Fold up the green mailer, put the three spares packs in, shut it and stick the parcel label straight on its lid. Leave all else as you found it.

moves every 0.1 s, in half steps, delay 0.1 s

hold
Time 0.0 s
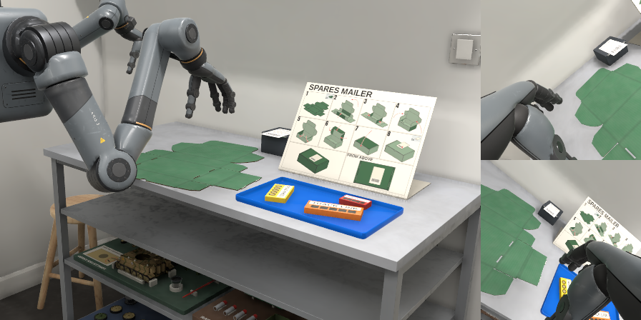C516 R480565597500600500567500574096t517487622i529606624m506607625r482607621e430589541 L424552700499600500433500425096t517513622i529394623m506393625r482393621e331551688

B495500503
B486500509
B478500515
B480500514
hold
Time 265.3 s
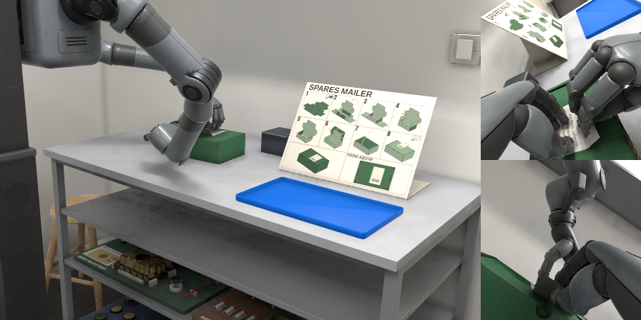C516 R470601699543553573527415546000t517539623i524552624m506552624r487551620e476545589 L475603710493600496406495533018t517472624i525438624m506437624r486435621e372534702

Li501490502m500494503
Li501490502
Lm500494503
Rt501512496r500497499 Li501490502m500494503
Rt501506498i500497499m500498499r500499499 Li501490502
Rt500499500i500501500m500501500r500501500 Li501490502m500493503
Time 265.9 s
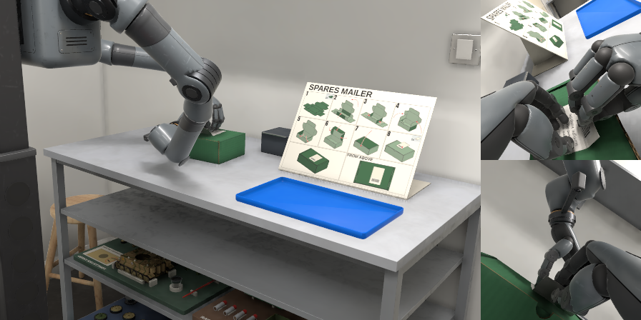C516 R470601699543553573527415546000t517540623i524552624m506552624r487551620e476545589 L474603710493600496406495533020t517472624i525436624m506436624r486435621e372534702

Li501490502
Rt500498500i500502500m500502500r500502500
Rt500498500i500503500m500503500r500503500 Li501490502m500493504
Rt500497500i500504500m500504500r500504500 Li501490502
Rt501492500i501508500m500508500r499509500
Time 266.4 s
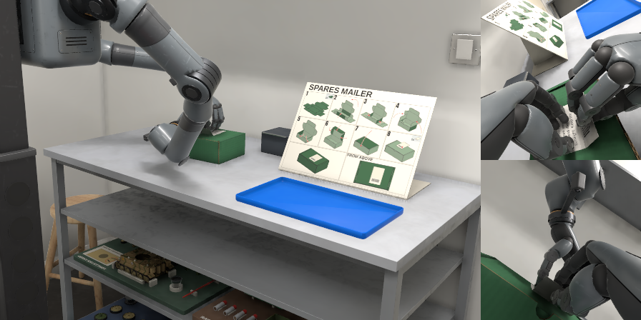C516 R469601699543553573527415546001t516537623i524554624m506554624r487553620e476545590 L474603710493600496406495533020t517472624i525435625m506435624r486435621e372534702

Rt501491500r499509501
Rt501492500 Lm500492503
Rt501494501m500502501
R502500500m500501501r500501500
R500494498
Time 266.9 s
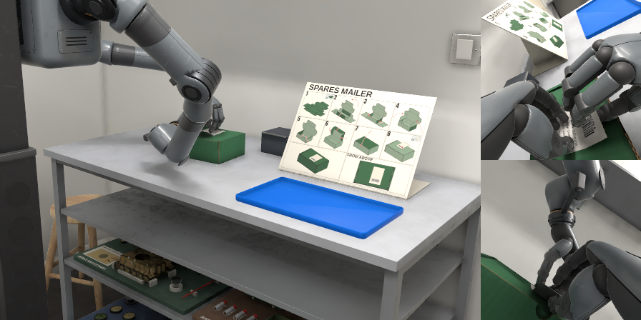C516 R469601699543553573527415546017t517528623i525562624m506562624r486563621e476545589 L474603710493600496406495533021t517472624i525433625m506435625r486435621e372534702

R494492489t500499500
R485492480 Li501493501m500491503
R478494470t500503499
R477494468t500505499
R480494475t501506499 Li500496501
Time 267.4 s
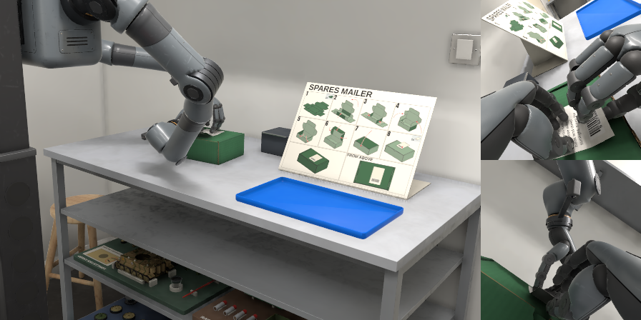C516 R468599696544553573527415546022t517524624i525562624m506563625r486563621e477545586 L475603709493600495406495533022t517472624i525431625m506436624r486435621e372534702

Rt500506499 Li500498501
R502502500 Li500501500m500491504
Li500502500
Rt500501500 Li500503500m500491504
Li500503499
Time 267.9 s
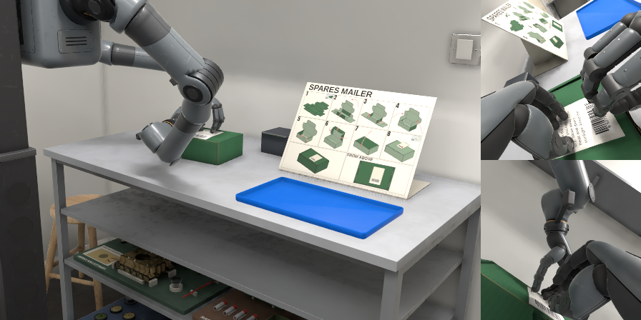C516 R465598692543553573527415546015t517530623i525562624m506563625r486563621e478545584 L475603709494600496406495533023t517472624i526429626m506435624r486435621e372534702

Li500504499
R505504507 Li500505499
Li500504500
Li500502500m500489505
hold
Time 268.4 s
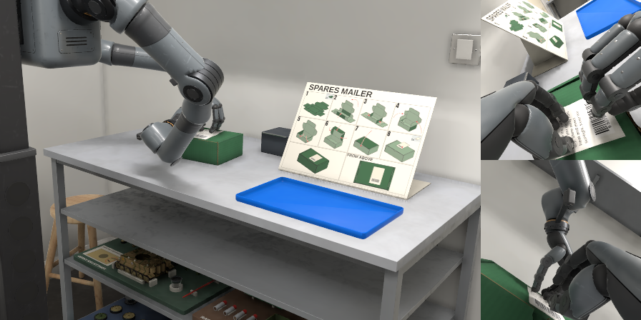C516 R465598692543553573527415546015t517531623i525562624m506563625r486563621e477545584 L475603709494600496406495533021t517472624i525434625m506435624r486435621e372534702

hold
R521482479t500494501i501506501m500506500r499506500 L497506510497494506500
R541462456t500489501i501512501m500511500r499510500 L498494514497490506500
R549454445t500484500i502516500m500514500r499516500e545450446 L500508512499492504500m500490504
R545454444t500486500i501513500m500513500r499513500e538446449 L501526506m500494502
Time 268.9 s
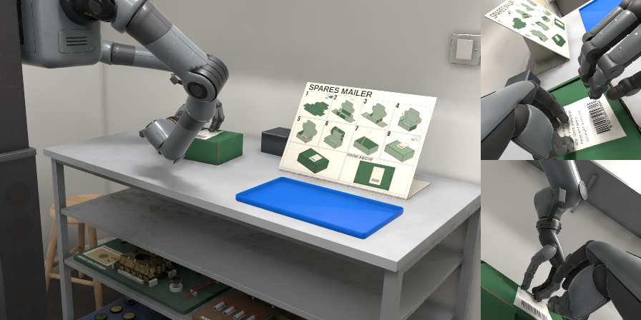C516 R469594688543553573527415546024t517526624i525567625m506568625r486568621e482541579 L474602711492600495405494529023t517472624i525435625m506430627r486435621e372534702

R545452444m500509500r499509500e532446446 L497528504500498502500m500495502
R545454446e527444443 L493524505m500493502
R546456450e523442445 L488508498m500493503
R543458454i500501500e518442450 L483492489
R527474472 L473490464m500496502
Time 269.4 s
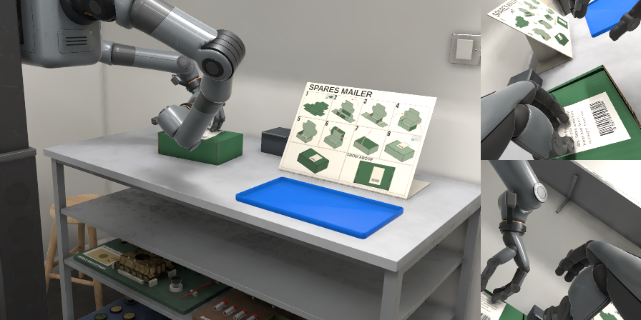C516 R481581672543553573527415546051t517513624i527580625m506581625r484581621e490526564 L475602711493600496404495528023t517472624i525435625m506431626r486435621e371534702

R508490489 L462494444m500499500
L460502441m500506497
L467508451m500507497
L480522471
L494528487m500503499
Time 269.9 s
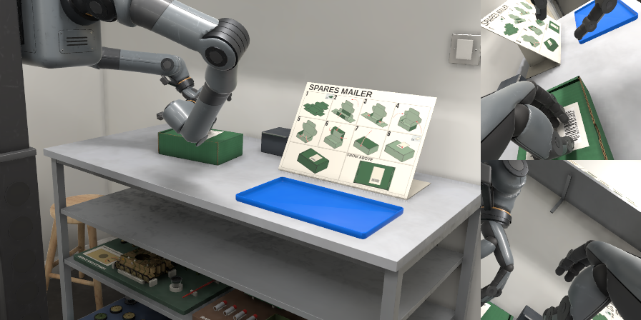C516 R484577668543553573527415546052t517512624i527581625m506581625r484581621e492521560 L466601698492600495404494528022t517472624i525435625m506432626r486435621e360538704

L501520496
L496518499
Li500498500
Lm500497502
Li500497501m500496503
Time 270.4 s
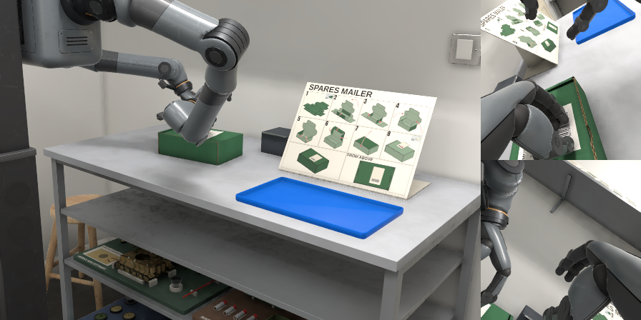C516 R484577668543553573527415546052t517512624i527581625m506581625r484581621e492521560 L466603697493600495404495528019t517472624i525436624m506437623r486435621e360539703

hold
Lm500495503
Li500496501
R502500500 Lm500494503
hold
Li500496501m500494504
Li500496501m500493504
hold
Li500496501
L496500499i500496500m500492504
L496470499
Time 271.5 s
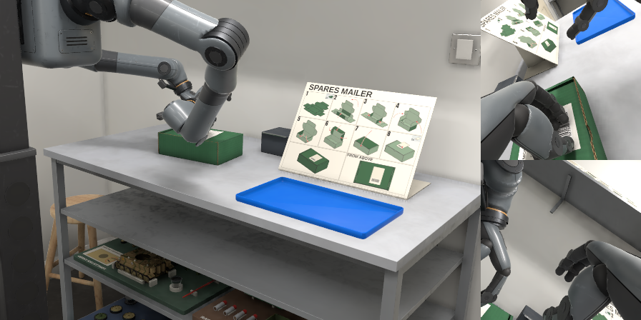C516 R484577668543553573527415546052t517512624i527581625m506581625r484581621e492521560 L466603697494600496404495528020t517472624i525435625m506436624r486435621e359539703

L483448507500498502500t500505500i500495500m500488503r500495500
L456442526500492502500t500511500i501492500m500491499r499489500
L428450536500488502500t500515500i501488500m500490497r499485500
L414458544500486500500m500494497
L410462549498484500500e406472520
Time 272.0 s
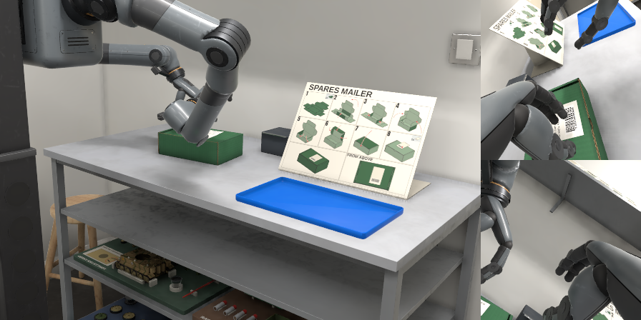C516 R485577668543553573527415546052t517512624i527581625m506581625r484581621e492521559 L457592701492600495403493523041t517481624i526424625m506422626r485425621e349536708

L412464549498484502500
L412464549500484502500
L410462547500484502500
L430470536498488502500m500501500
L467486517
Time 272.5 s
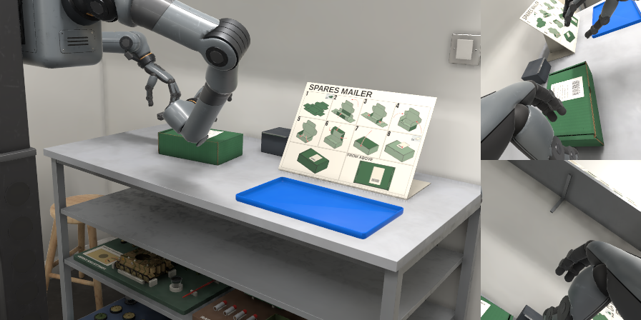C516 R485577668543553573527415546052t517512624i527581625m506581625r484581621e492521560 L433581714493600494401493508052t517487624i527419625m506418625r484419621e324527710

L493498505
hold
hold
hold
hold
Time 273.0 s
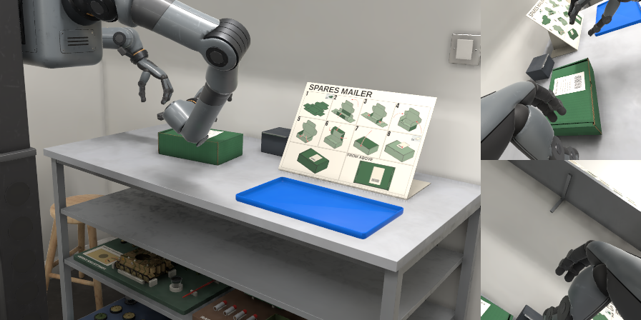C516 R485578668543553573527415546052t517512624i527581625m506581625r484581621e492521559 L429580716493599493400493506052t517487624i527419625m506419625r484419621e320525710

hold
hold
hold
hold
hold
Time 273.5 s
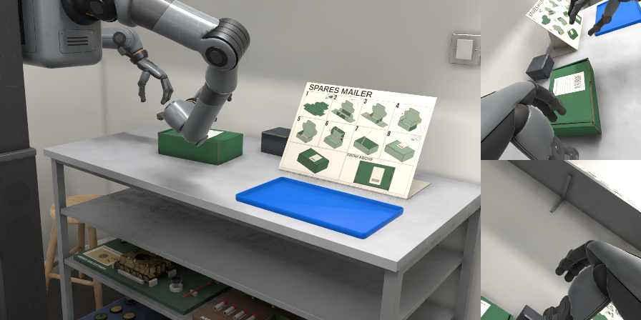C516 R484577668543553573527415546052t517512624i527581625m506581625r484581621e492521559 L429580716493599493400493506052t517487624i527419625m506419625r484419621e320525710

hold
hold
hold
hold
hold
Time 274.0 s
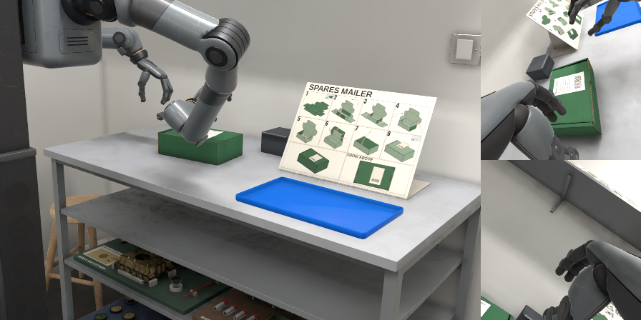C516 R484577668543553573527415546052t517512624i527581625m506581625r484581621e492521559 L429580716493599493400493506052t517487624i527419625m506419625r484419621e320525710

hold
hold
hold
hold
hold
